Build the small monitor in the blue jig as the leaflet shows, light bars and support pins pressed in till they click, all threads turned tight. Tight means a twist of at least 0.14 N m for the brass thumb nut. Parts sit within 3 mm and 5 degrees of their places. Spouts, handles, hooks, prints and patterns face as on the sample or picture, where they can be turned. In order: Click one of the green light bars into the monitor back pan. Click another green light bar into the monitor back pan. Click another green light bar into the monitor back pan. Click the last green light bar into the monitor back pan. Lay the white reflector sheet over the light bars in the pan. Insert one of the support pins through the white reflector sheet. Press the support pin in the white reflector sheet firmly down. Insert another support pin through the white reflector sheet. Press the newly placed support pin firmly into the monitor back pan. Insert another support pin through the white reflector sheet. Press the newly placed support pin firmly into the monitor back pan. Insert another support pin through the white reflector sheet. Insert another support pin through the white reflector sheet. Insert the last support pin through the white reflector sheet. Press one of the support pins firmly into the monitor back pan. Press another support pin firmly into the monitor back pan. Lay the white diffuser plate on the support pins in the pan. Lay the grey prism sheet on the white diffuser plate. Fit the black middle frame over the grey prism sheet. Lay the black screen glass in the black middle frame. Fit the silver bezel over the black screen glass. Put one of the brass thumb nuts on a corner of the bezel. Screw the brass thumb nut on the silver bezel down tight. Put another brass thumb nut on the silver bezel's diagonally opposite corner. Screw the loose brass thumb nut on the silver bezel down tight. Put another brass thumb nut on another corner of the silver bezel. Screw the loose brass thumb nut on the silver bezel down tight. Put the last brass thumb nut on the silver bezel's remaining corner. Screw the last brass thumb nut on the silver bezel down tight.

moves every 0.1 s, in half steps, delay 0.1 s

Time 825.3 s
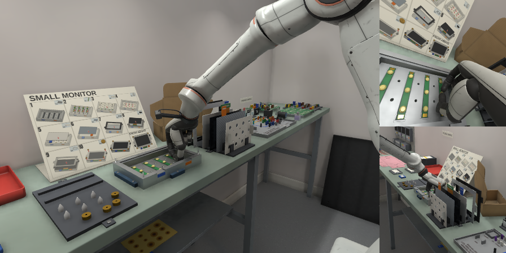C515 R487581445496600502464497593000t524553655i526579657m509564589r486561580l469560572e565469345

hold
R501496498
hold
Rt501507497i501493497
Rt500502499i500497499
R503490500t500499500i500501500
R507476498t500498500
R512460497t500497500i500503500
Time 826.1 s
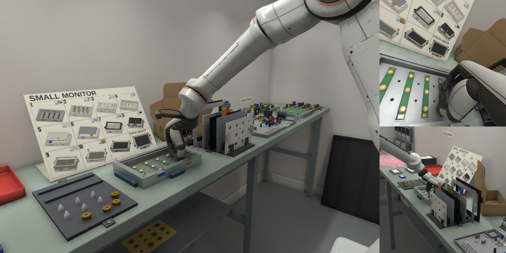C515 R487581445496600502464497593000t524553655i526579657m509564589r486561580l469560572e566469345

R522446494t500494500i499507500m500499507r500497504l500500503
R530438490t501496500m500497510r500497509l501497507
R527446490m500499512r500499507l502495507
R520466493m500500509r500499504l501497507
